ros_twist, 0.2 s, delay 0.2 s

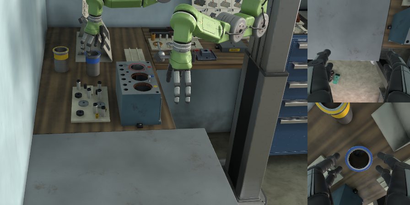R 682 -216 134, 8 -6 -100, -61 -79 0, 86, tips 19 -51 146, 18 51 147, -18 51 147, -18 -51 147. L 417 480 292, 0 0 -100, 0 -100 0, 126, tips 18 74 147, 18 -74 147, -18 -74 147, -18 74 147. Base. Camera 745 1770 1017, -16 -85 -51, -99 15 6

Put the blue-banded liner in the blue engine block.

right_twist: {linear: {x: 0.001, y: 0.004, z: -0.027}, angular: {x: 0.00, y: 0.00, z: 0.00}}
right_gripper: {position: 0.086}
right_thumb: {thumb_x: 0.000, thumb_y: 0.000, thumb_z: 0.000}
right_index: {index_x: 0.000, index_y: 0.000, index_z: 0.000}
right_middle: {middle_x: 0.000, middle_y: 0.000, middle_z: 0.000}
right_ring: {ring_x: 0.000, ring_y: 0.000, ring_z: 0.000}
left_twist: {linear: {x: 0.002, y: 0.000, z: -0.001}, angular: {x: 0.00, y: 0.00, z: 0.00}}
left_gripper: {position: 0.126}
left_thumb: {thumb_x: 0.000, thumb_y: 0.000, thumb_z: 0.000}
left_index: {index_x: 0.000, index_y: 0.000, index_z: 0.000}
left_middle: {middle_x: 0.000, middle_y: 0.000, middle_z: 0.000}
left_ring: {ring_x: 0.000, ring_y: 0.000, ring_z: 0.000}
cmd_vel: {linear: {x: 0.000, y: 0.000}, angular: {z: 0.00}}
